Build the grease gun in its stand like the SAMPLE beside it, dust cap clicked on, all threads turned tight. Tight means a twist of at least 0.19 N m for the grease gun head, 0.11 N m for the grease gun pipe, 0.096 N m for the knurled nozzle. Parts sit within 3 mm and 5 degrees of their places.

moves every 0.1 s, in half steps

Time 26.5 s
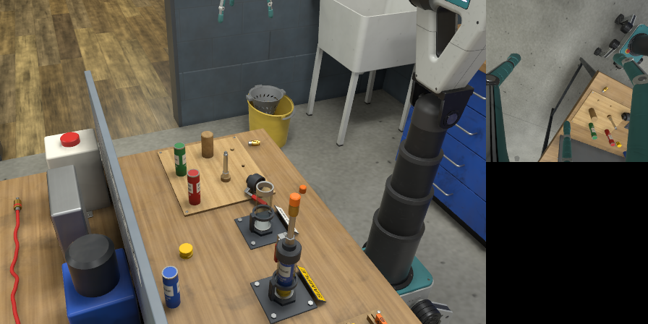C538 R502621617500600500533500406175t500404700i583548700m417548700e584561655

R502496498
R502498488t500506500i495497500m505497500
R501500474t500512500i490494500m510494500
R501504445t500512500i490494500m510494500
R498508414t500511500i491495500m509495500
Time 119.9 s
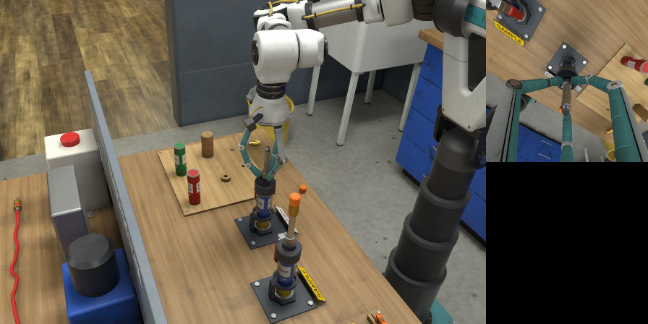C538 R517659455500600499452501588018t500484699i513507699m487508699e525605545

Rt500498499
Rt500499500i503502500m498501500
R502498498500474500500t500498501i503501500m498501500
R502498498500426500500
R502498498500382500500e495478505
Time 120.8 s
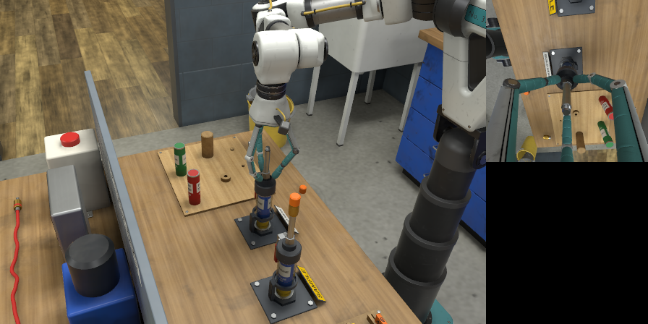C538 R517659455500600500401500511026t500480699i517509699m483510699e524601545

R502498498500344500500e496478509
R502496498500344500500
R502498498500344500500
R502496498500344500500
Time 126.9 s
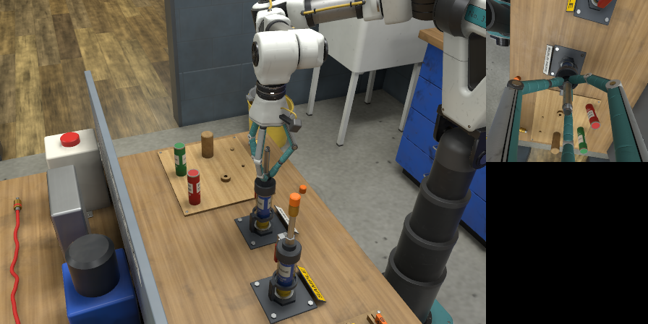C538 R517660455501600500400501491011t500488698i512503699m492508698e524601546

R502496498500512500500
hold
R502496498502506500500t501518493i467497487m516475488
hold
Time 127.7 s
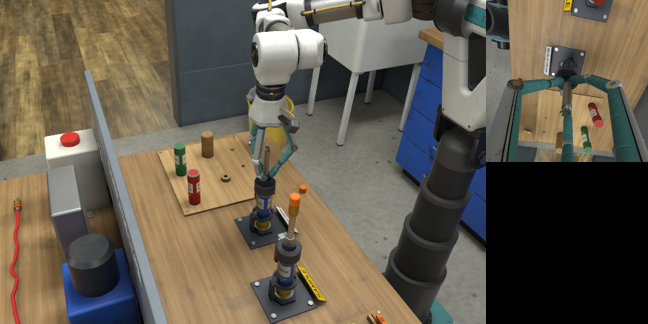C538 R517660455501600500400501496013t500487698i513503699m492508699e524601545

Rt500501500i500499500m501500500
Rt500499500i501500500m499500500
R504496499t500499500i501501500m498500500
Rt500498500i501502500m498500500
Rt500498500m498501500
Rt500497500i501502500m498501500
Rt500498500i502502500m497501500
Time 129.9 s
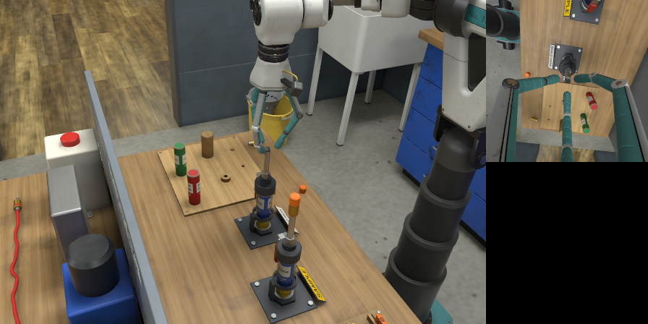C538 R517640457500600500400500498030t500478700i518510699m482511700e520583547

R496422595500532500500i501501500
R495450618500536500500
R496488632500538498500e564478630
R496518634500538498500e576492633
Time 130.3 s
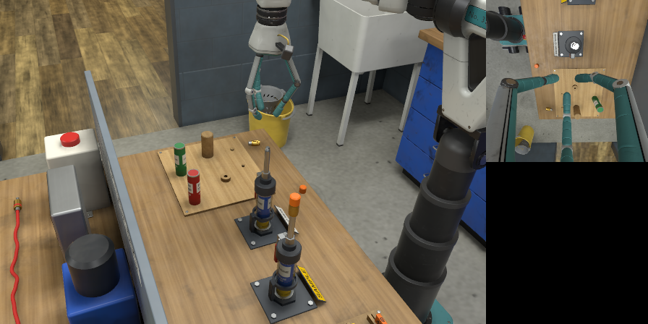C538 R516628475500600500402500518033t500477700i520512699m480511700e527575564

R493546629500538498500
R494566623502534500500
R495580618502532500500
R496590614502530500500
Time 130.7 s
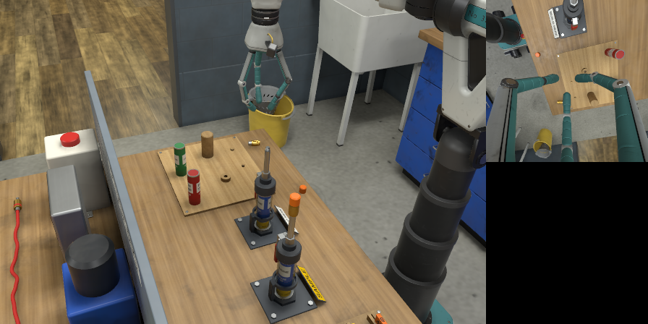C538 R515638496501600500407501537033t500477700i520512699m480511700e540577583

R498596608500530500500
R496600605500528500500
R497602602502526502500
R495604599502526502500
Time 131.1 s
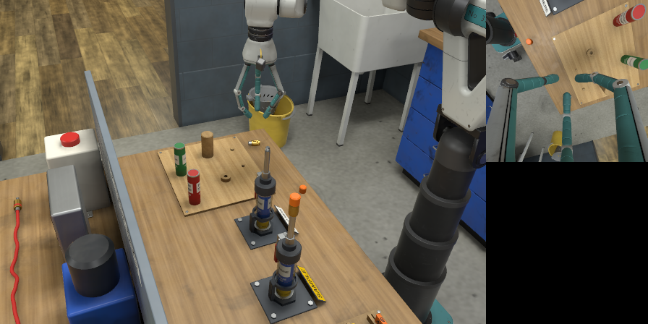C538 R514652512501600499414501550033t500477700i520512699m480511700e554579596

R498606598502526502500
R496608595500528500500
R496610595500528500500
R497610593500528500500
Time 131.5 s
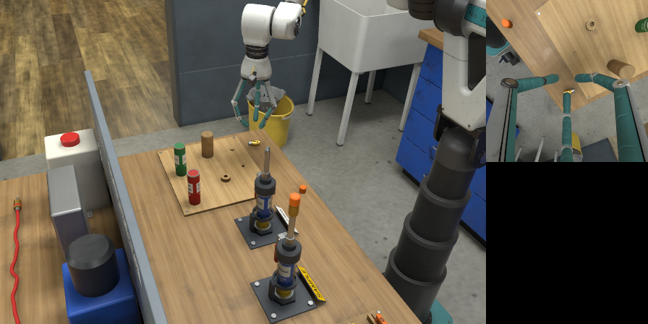C538 R513672530501600499424501564033t500477700i520512699m480511700e564578602

R497608591502528502500
R498602587502528502500
R499582571502524502500
R499558551500518502500
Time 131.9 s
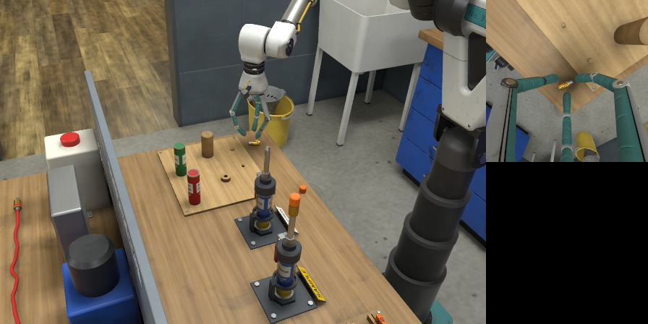C538 R512690544501600500435501576033t500477700i520512699m480511700e569578605

R500532527500510502500
hold
R503502503
hold
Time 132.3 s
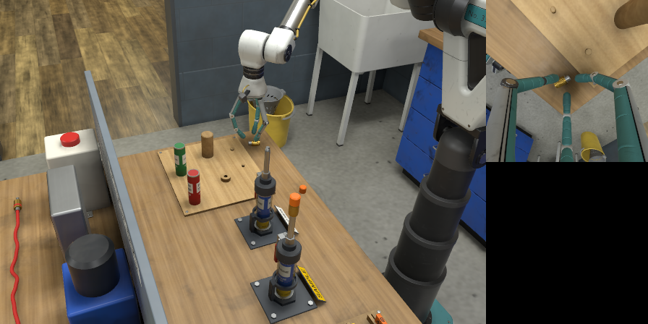C538 R511694548500600500438500578033t500477700i520512699m480511700e569578605

hold
R503504497500502500500
R503512497
R505524495
R505530495
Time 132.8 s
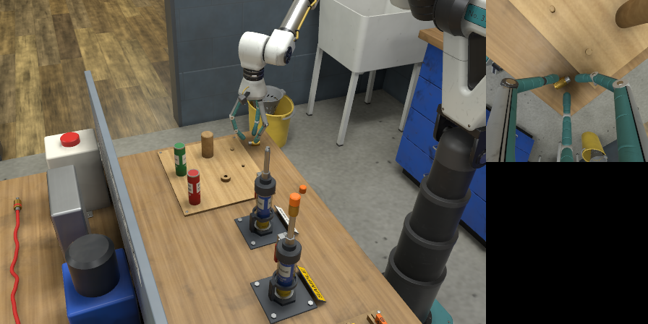C538 R512696548500600500439500579033t500477700i520512699m480511700e569579605

R505526497
R502520498
hold
hold
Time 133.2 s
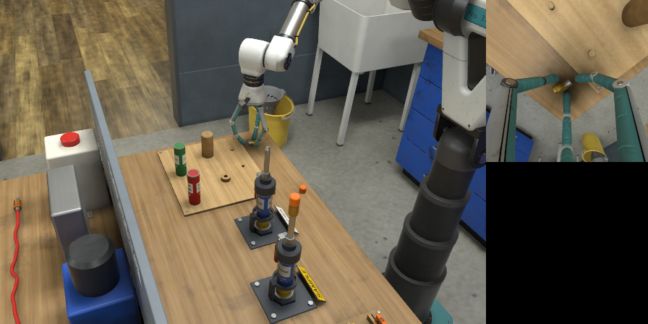C538 R512700548500600500439501579033t500477700i520512699m480511700e567580604

hold
hold
Rt500506500i496497500m506497500
Rt500512500i491495500m510494500
Rt500503499i496498499m505498499
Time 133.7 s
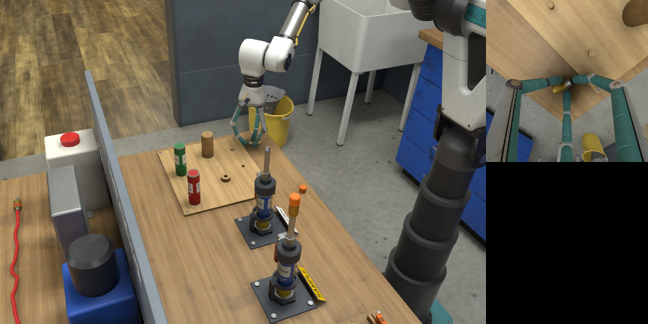C538 R512700548500600500439501579019t500485700i514508699m486508700e567580604

Rt500507497i490494497m510494496
Rt500508497i490494496m511493495
Ri491495497m509494497
Rt500505499i496498499m505496498
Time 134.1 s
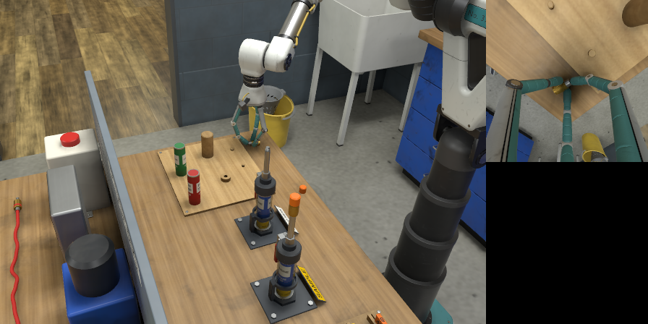C538 R512700548500600500439501579015t500485699i511507698m488508699e567580604

Rt500504499
Ri496497499
hold
hold
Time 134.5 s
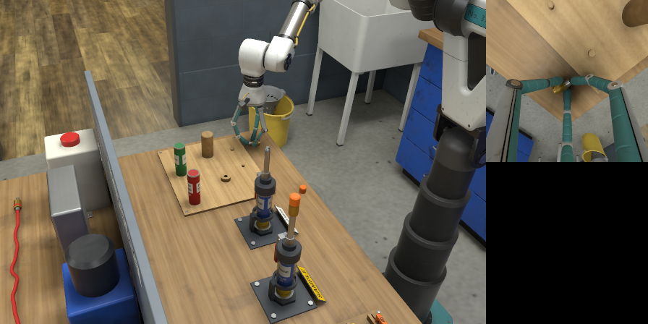C538 R512700548500600500439501579016t500485699i512507699m488508699e567580604

R503490497
R501480494500496498500
R492462480495486493500
R482446461488472487500
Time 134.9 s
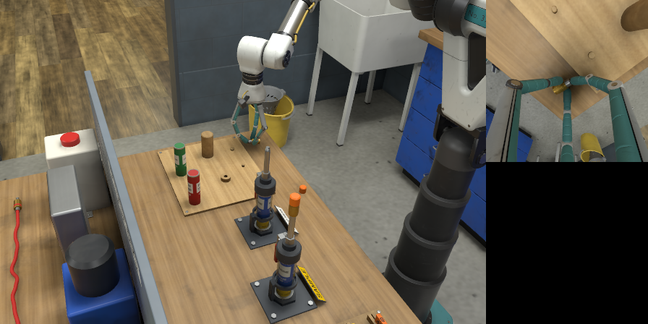C538 R511697546502600498436503576016t500485699i512507699m488508699e567580604

R470432438477454481500
R462422418470442475500
R463416406465434474500
R466414401460432475500t500506499i494496498m507495498
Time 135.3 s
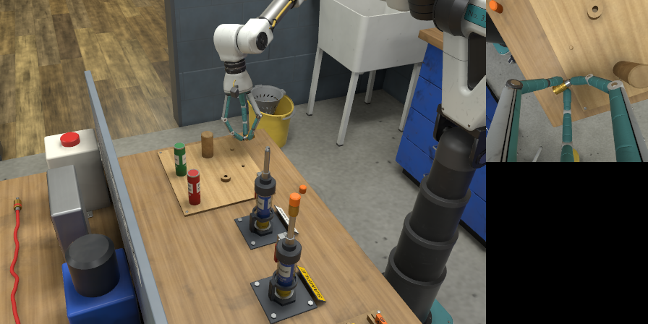C538 R506685533518597486417523551015t500485699i512507699m488508699e561582600

R470414400458434479500t500507498i493496497m508494497e431514449
R476414401455436480500t500506498i494496498m507495498e430510444
R480412400452438484500t500504498i496497498m505496498e432508443
R485412399450440485500t500505498
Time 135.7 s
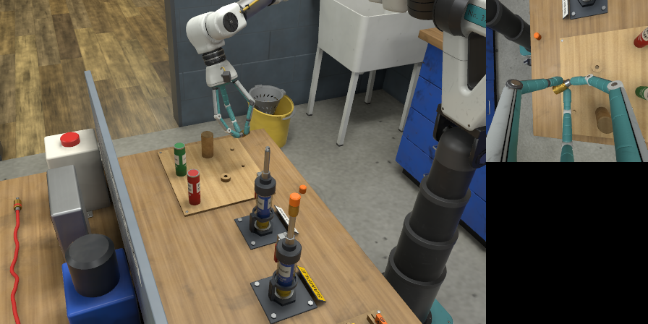C538 R503671516536589471409540510015t500485699i511507698m488508699e550584591

R489414399447442489500t500504499
R491414398443444490500
R497416399440446491500
R501418398436448493500
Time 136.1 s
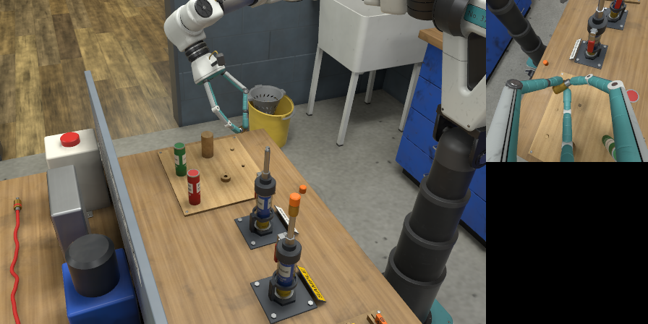C538 R502656498552575459415542468015t500485699i511506698m488507699e540586582

R508420397431450496500
R512424396427452497500
R518426395420454499500e461528434
R523432392416456503500
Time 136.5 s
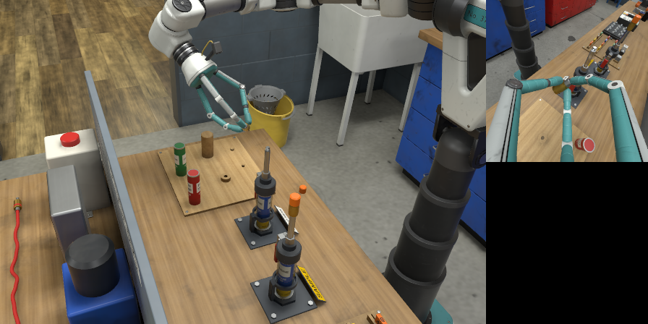C538 R504643481566554448429522433015t500485699i511506698m488507699e533590571

R531440394407460505500
R538452398403464506500
R547466406400472507500
R548478416404478508500
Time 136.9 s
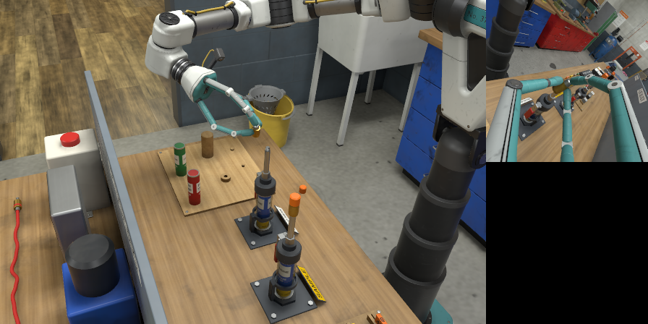C538 R510634465575530441443484419015t500485699i511506698m488507699e529599561

R544490436421486508500
R536496455440492506500
R522498474465496503500e504526482
R513498488
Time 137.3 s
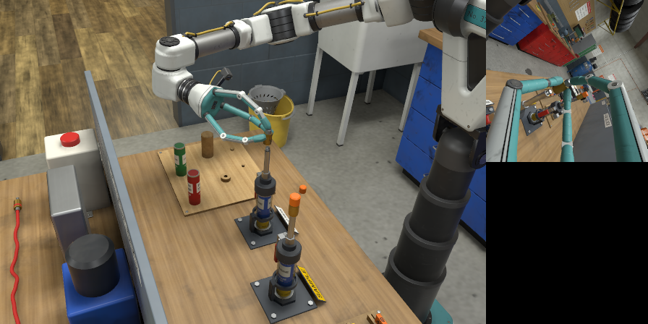C538 R516632456579508439450451429015t500485699i511506698m488507699e530608556

Ri496498499m504495498
hold
hold
R504500499500500498500
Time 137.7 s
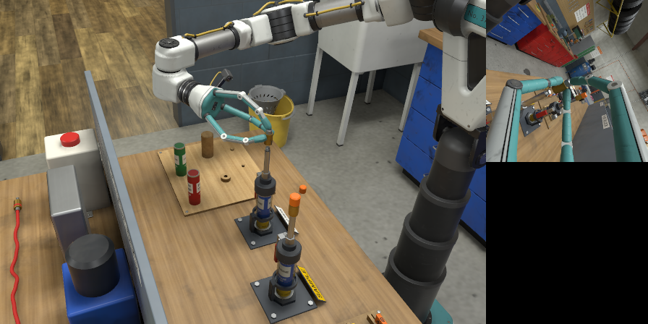C538 R516632456579508439450450429015t500485699i511507698m487507699e530608556

R504504499
R504510499501500496500
R502514498501500496500
R502516498501500496500
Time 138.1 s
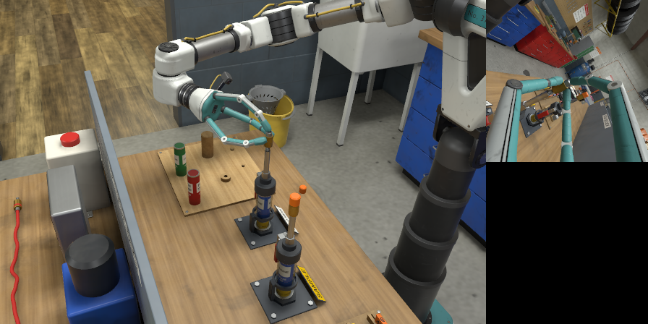C538 R516633456579506439449452429015t500485699i511507698m487507699e530609555

R502516498t500505498i497498499m506497498
R504514499
R504510499
hold
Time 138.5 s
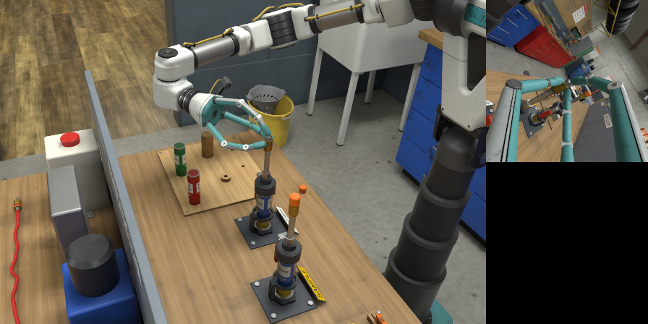C538 R516636456579505439448452429015t500485698i511507698m488508699e530611554

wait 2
Rt500502499i498498499m503498499
Rt500499500i499500500m500499500
Ri501500500m499500500
Rt500498500i501501500m498501500
Rt500498500i502501500m498501500
R504496499t500497500i502501500m497501500
Rt500495500i505503500m494503500
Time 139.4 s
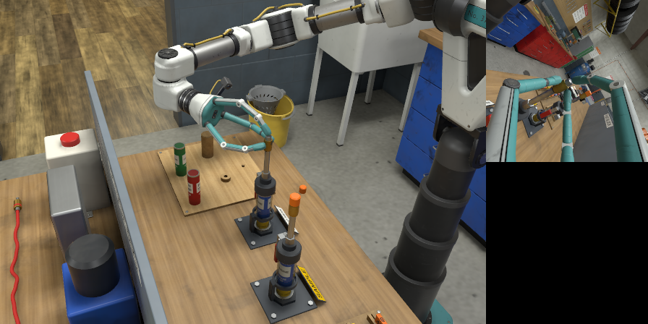C538 R516636456579505439448452429023t500481698i515509699m485509699e530611554

Rt500496501i505503501
Rt500497501i504502501
hold
Ri501500500m499500500
Ri501500500
R502496498503500505500
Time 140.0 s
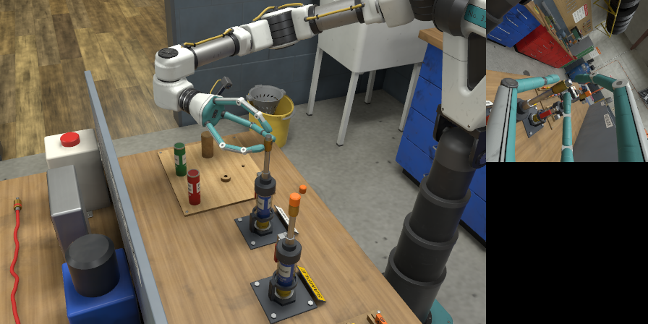C538 R516636456579506439448452429033t500477699i520512700m480512699e530611554

R502494498508500510500
R504490499518500522500
R507486497529500537500
R507480495539500549500
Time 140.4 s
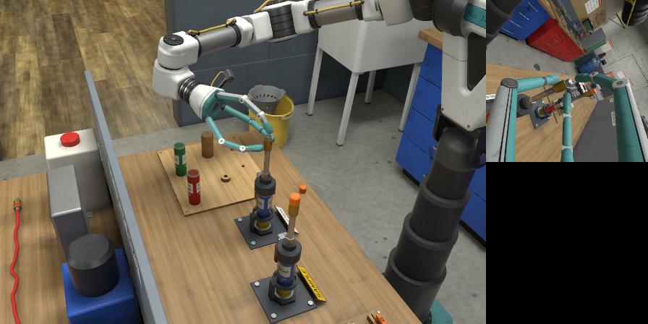C538 R516636456577522441455454424033t500477699i520512700m480512699e530607557

R509480496543500558500
R509478494546500561500e491422531
R512480492546500563500
R512480490546500563500
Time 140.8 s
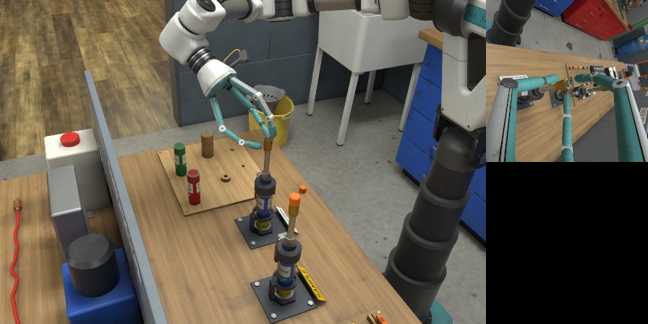C538 R516636456563561452470462413033t500477699i520512700m480512699e529595562

R515482489544498563500
R515482489538488563500
R515486487529470565500
R515488487519448565500
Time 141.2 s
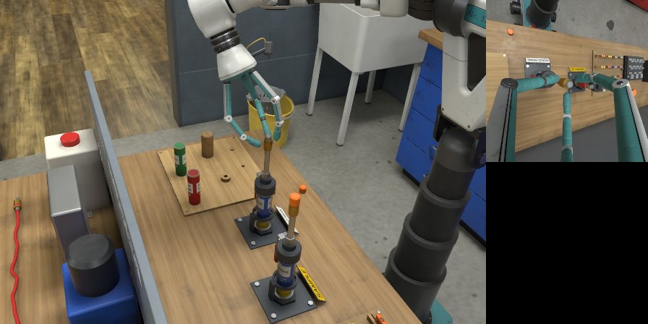C538 R517635456539588471490473404033t500477699i520512700m480512699e526586560

R517492487511426564500
R517492489507410561500e480476459
R516494491511400555500
R516494491512394550500
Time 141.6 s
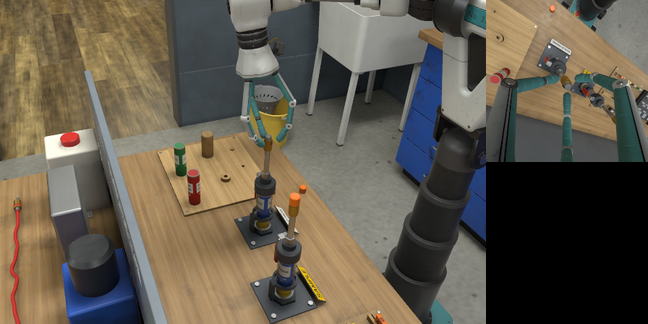C538 R517635456516598490545484412033t500477699i520512700m480512699e522582552

R514496493511388543500
R511496494507382532500
R509498496504372521500
R506498499502364511500
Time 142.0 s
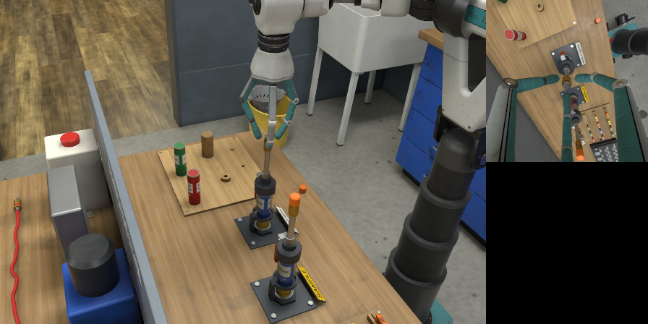C538 R518635455501600499592499461033t500477699i520512700m480512699e520581545

R504498499501358504500e501502504
R504498499500356502500
R504498499500356500500
R504498499500356500500
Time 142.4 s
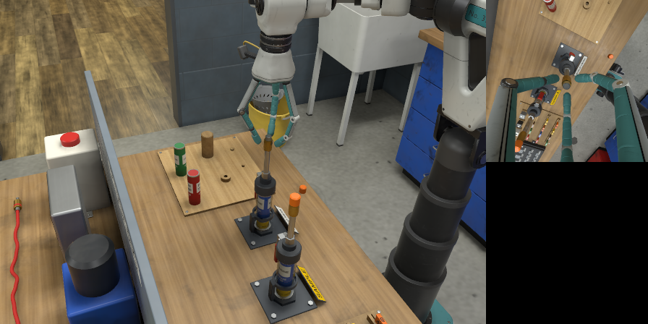C538 R518635455500600500592500539033t500477699i520512700m480512699e520581545

R502498498500356500500
R502500498500366500500t500502499i497498499m502498499e501500504
R502508498500382500500t500506498i491495497m508495498
R504512499500410500500t500501500i498499500m502499500
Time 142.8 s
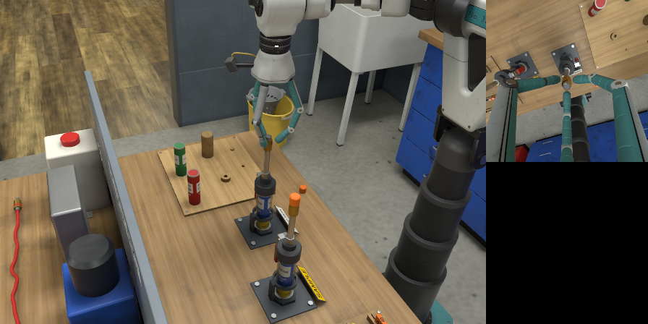C538 R518636455500600500548500588026t500480698i516509698m483510698e520582545

R502516498500444500500t500498501i503502501m498502501
R504514499t500501502i500500502m501500502
Rt500509501
R502502498500500502500t500505500i496498500
